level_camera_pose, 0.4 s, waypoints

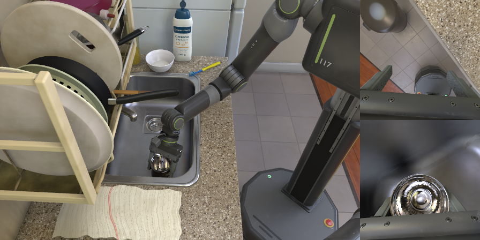R -73 976 653, -24 87 -44, -88 0 47, 78. L 255 775 183, 0 100 0, -67 0 74, 110. Camera 1021, 0 73 68, 100 0 0
R482744413476587456412500547078 L564694296500600500433500574110

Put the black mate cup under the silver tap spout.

R476735416477587456412500547060
